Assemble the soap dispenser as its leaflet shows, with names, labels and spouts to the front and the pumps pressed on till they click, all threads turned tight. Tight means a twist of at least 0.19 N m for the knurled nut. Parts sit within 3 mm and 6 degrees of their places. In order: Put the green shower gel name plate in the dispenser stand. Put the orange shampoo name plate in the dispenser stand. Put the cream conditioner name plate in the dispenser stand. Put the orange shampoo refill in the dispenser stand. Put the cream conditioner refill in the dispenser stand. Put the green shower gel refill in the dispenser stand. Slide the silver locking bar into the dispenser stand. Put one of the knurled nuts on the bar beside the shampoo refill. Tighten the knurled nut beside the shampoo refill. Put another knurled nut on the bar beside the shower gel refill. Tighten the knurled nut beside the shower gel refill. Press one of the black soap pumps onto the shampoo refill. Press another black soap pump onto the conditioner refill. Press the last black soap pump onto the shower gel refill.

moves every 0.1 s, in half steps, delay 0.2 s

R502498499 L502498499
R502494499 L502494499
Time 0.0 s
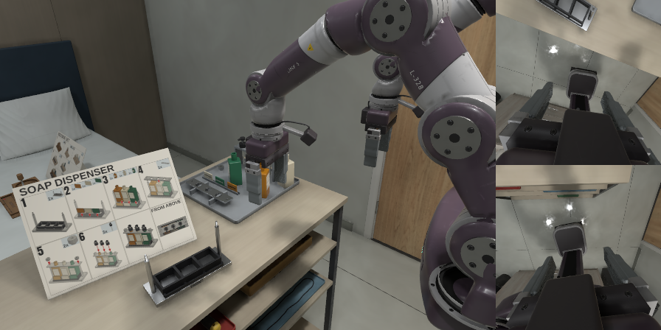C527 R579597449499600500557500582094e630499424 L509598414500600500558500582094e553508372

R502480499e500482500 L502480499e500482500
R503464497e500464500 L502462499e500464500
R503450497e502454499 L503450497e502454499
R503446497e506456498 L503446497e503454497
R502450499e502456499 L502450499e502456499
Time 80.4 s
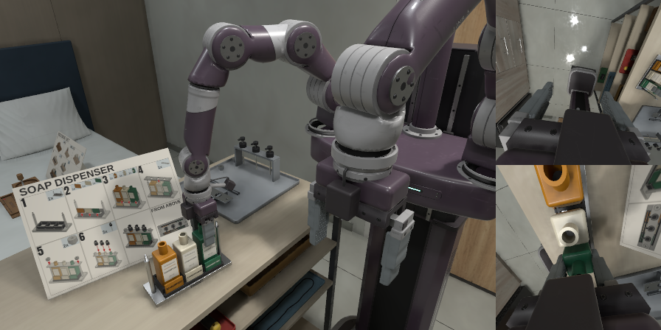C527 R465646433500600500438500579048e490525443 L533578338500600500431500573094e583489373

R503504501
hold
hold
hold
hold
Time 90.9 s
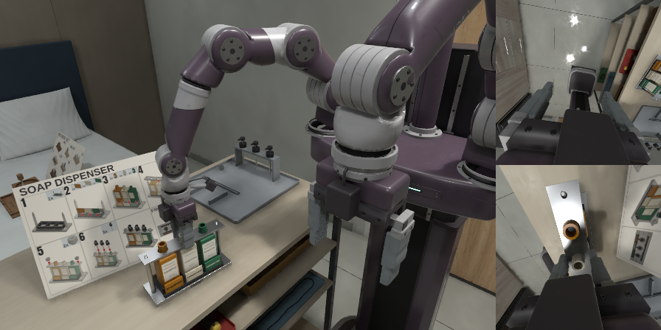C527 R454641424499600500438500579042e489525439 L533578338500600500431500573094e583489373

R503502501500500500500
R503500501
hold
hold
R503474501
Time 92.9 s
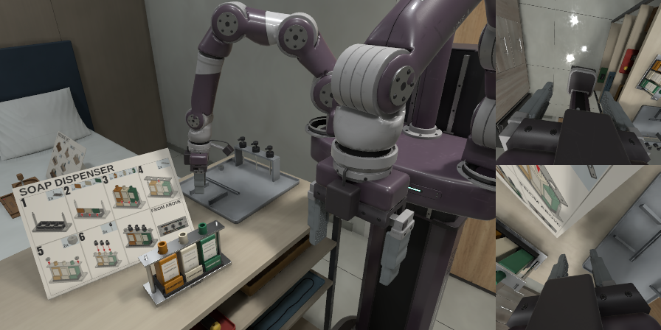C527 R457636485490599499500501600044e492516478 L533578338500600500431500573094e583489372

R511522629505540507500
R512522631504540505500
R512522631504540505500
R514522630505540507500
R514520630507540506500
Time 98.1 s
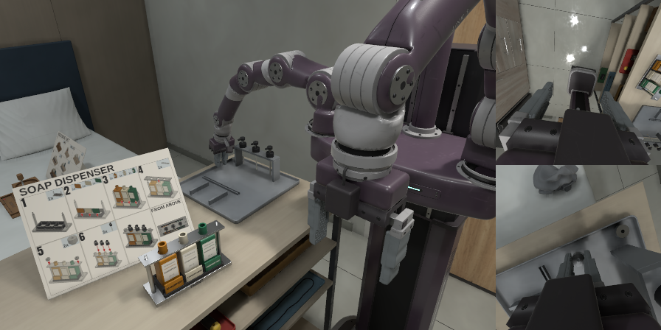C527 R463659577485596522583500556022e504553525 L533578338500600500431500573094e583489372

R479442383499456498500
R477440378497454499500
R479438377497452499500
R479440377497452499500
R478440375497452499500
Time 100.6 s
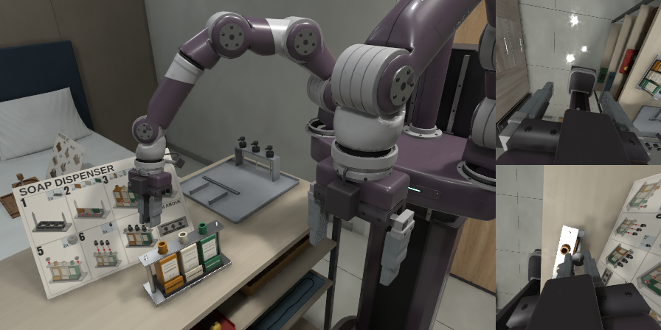C527 R435625416490597476408500538022e489524444 L532578338500600500431500573094e583489373

R500534483
R500520496
R502506499498500501500
hold
hold
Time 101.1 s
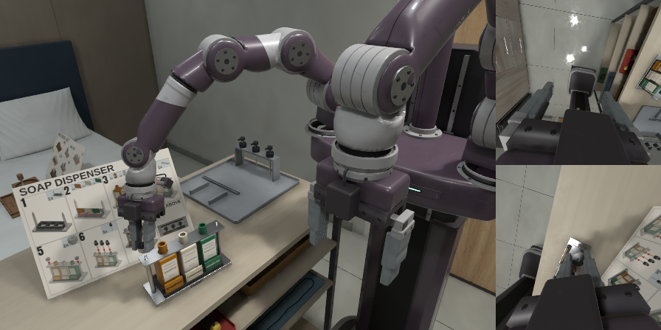C527 R433632408492597475404500528022e486531441 L533578338500600500431500573094e583489373

hold
hold
R504498500
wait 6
R503506501
R505514502
R504516500
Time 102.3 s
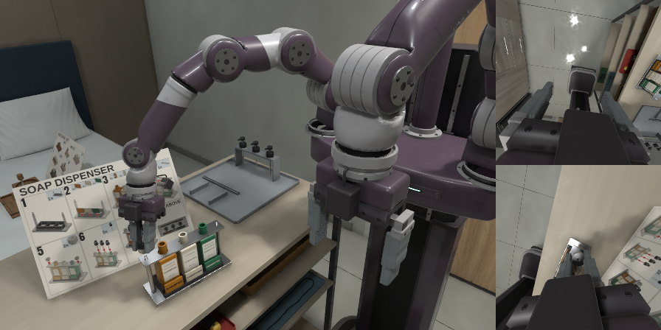C527 R434633408492596475404500528022e486530441 L533578338500600500431500573094e583489373

R503514501
R503510501
R503508501
hold
hold
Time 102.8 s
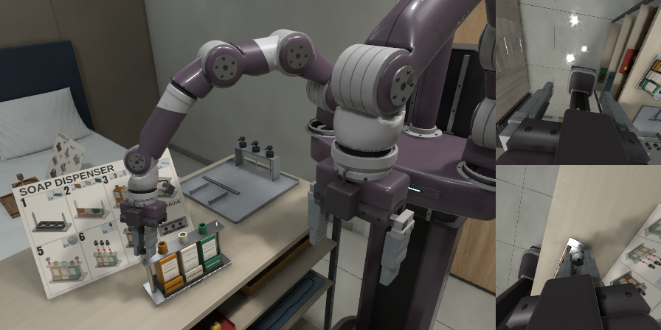C527 R434637408492596475404500528022e486534441 L533578338500600500431500573094e583489373

hold
R503502501500498500510
R503502501500498500509
R502500499
hold
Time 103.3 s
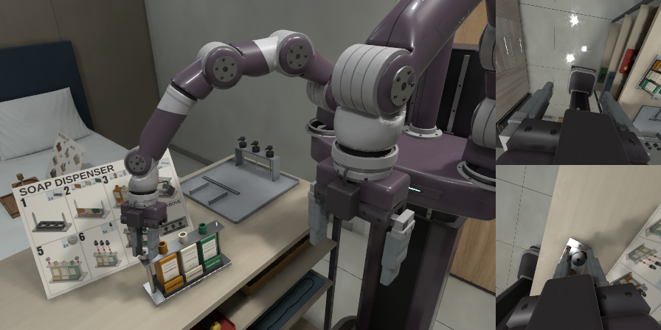C527 R434638408493596475404500528031e485534441 L533578338500600500431500573094e583489373

R504496499502500499500
R504496500516500496500
R503498501531500492500
R500498500535500490500
R500498500529494493500
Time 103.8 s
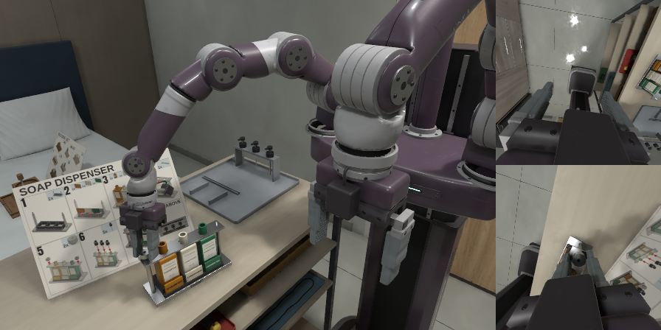C527 R434638408496599485404500527031e485536437 L533578338500600500431500573094e583489373

R501496502519460499500
R503496503507424501500
R503498503501404502500
R503498501500402500500
R502498499500400500500
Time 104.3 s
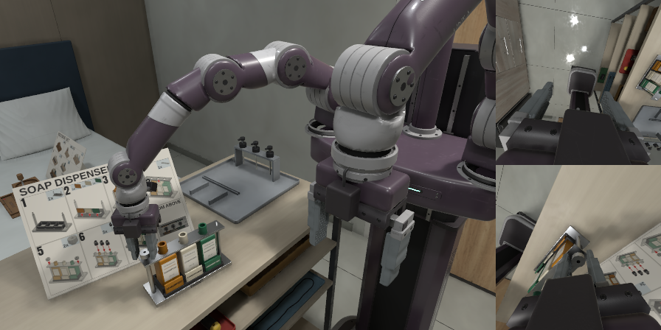C527 R434638408500600499402499481031e485539433 L533578338500600500431500573094e583489373

R502498499500400500500
R503498501501402502500
R503496501499406503500
R503496501498430501500
R503498501500458500469
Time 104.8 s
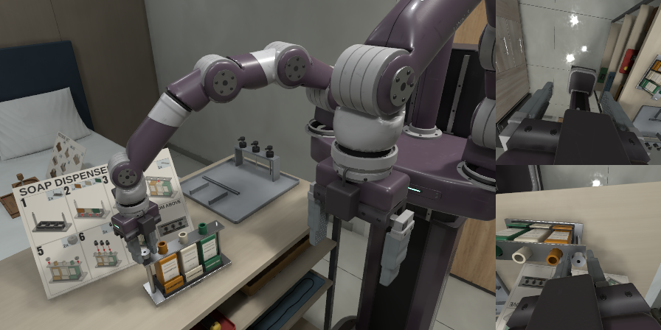C527 R434638408499600499454499411031e485539433 L533578338500600500431500573094e583489373

R502498499500480500500
hold
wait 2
R503498501
R503500501
hold
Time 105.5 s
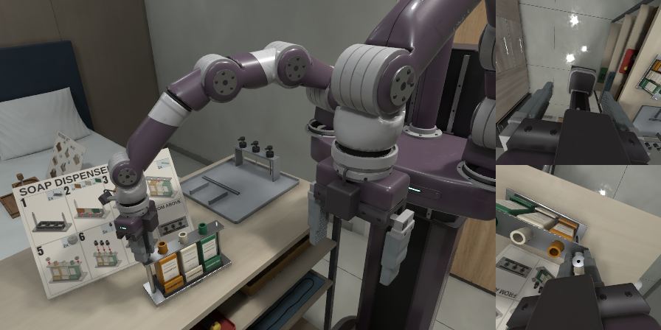C527 R434638408500600499472499404022e485539433 L533578338500600500431500573094e583489373

hold
R503500501500548500500
R503500501500596500500
R503500501500616500500
R503500501500618500500
R502500499500618500500
R502500499500618500500
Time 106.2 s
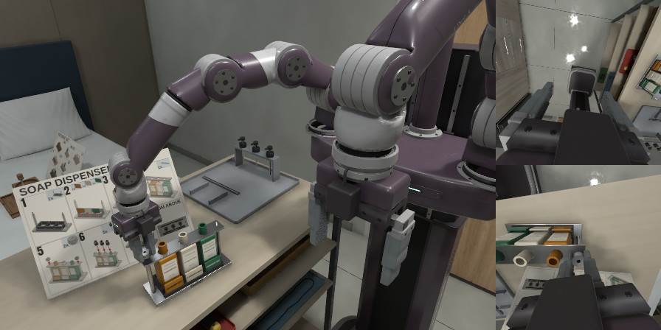C527 R434638408499600499420499441022e485539433 L533578338500600500431500573094e583489373

R502500499500618500500
R502500499500618500500
R502500499500618500500
R502498499500618500500
R502498499500618500500
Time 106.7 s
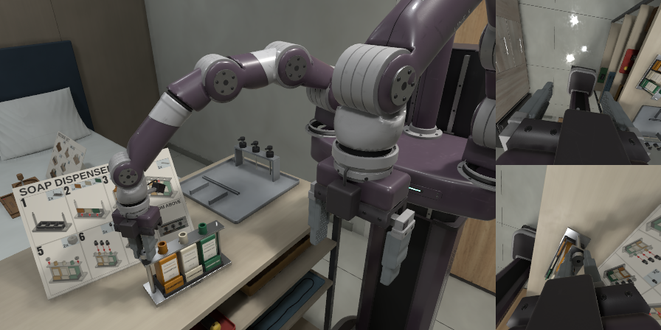C527 R434638408499600500410500543022e485539433 L533578338500600500431500573094e583489373

R502498499500618500500
R500498500500618500500
R500498500500616500500
R500498500500616500500
R500498500500616500500
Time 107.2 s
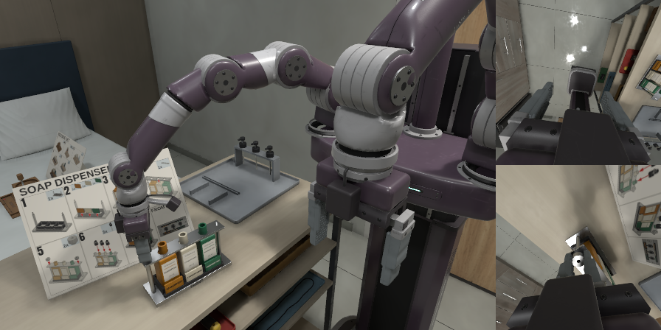C527 R434638408500600500495500600022e485539433 L533578338500600500431500573094e583489373

R501498502498618501500
R501498502498618501500
R501498502500618500500
R501498502500616500500
R501498502500616500500
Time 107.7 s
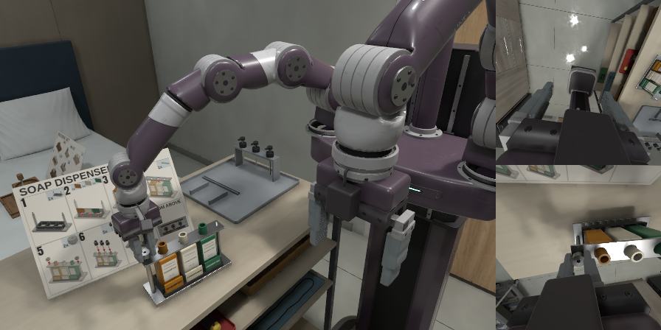C527 R434638408500600499586500552022e485539433 L533578338500600500431500573094e583489373

R503498501500618500500
R503498501500618500500
R503498501500612500500
R503498501500584500500
R503498501500550500500
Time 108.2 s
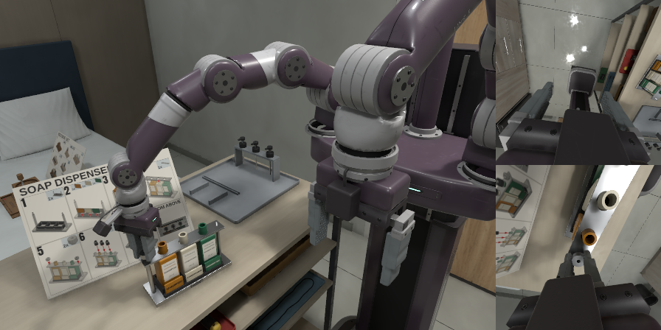C527 R434638408500600499586500449022e485539433 L533578338500600500431500573094e583489373

R503498501500522500500
R503498501500508500500
hold
hold
R503498501500500500510
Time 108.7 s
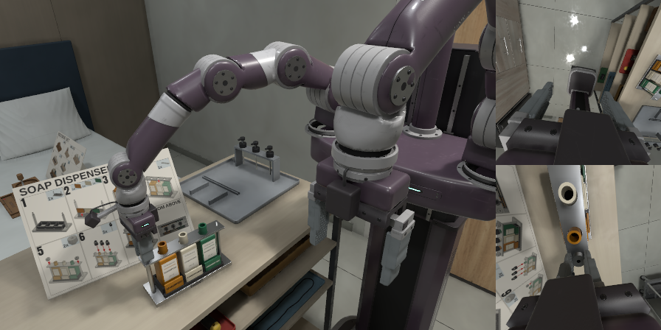C527 R434638408500600499565499424022e484539433 L533578338500600500431500573094e583489373

R503498501500500500509
hold
hold
R503496501500492500500
R503496501500454500500
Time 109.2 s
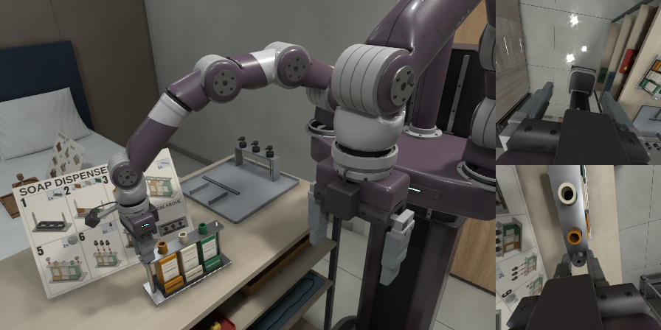C527 R434638408500600499565499424031e484539433 L533578338500600500431500573094e583489373

R503498501500412500500
R503498501498392501500
R504498499498388501500
R503496501500388500500
R503496501501388502500
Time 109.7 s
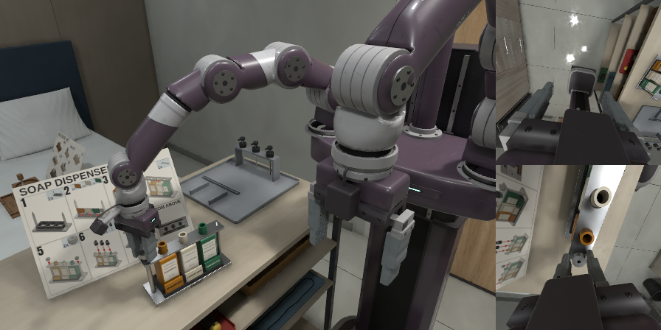C527 R434638408500600499597500477031e484539433 L533578338500600500431500573094e583489373

R503498501500388500500
R504498499500388500500
R502498499500386500500
R503498501500386500500
R503498501500388500500
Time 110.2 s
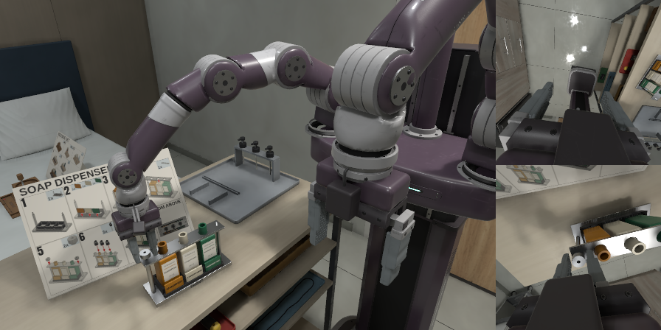C527 R434638408500600499570501572031e485539433 L533578338500600500431500573094e583489373

R503496501500388500500
R503496501500388500500
R503498501500388500500
R503498501500388500500
R502498499500388500500
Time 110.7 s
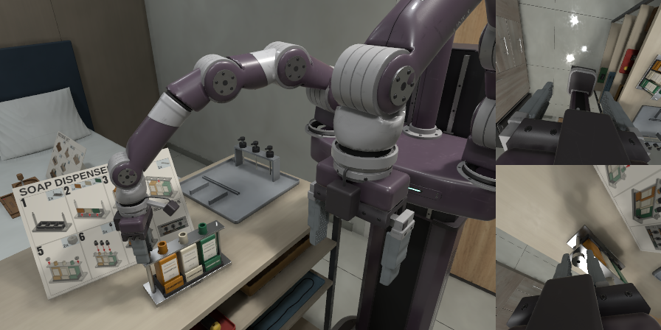C527 R434638408500600499474501597031e485539433 L533578338500600500431500573094e583489373

R502498499500388500500
R504498500500388500500
R504498500500388500500
R503496501498388501500
R503496501498388501500
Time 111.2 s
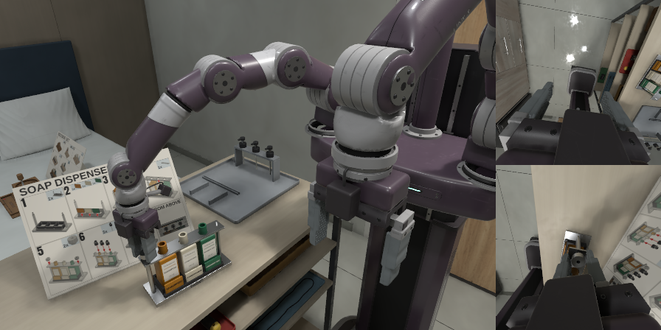C527 R434638408500600499404500527031e485539433 L533578338500600500431500573094e583489373

R503498501501388502500
R502498499501388502500
R502498499500388500500
R503496501500388500500
R503498501498392501500
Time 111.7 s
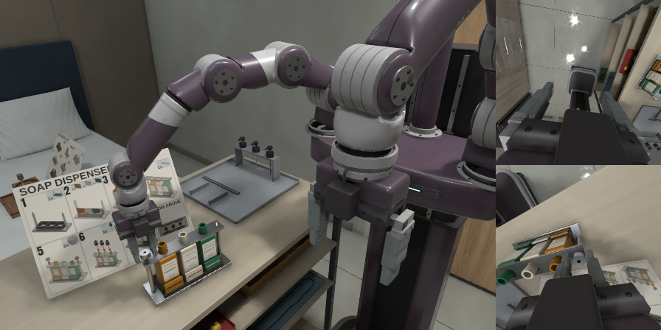C527 R434638408500600499421499439031e485539433 L533578338500600500431500573094e583489373

R503498501498420501500
R503498501501452502469
R503496501501478502500
R503498501500492500500
hold
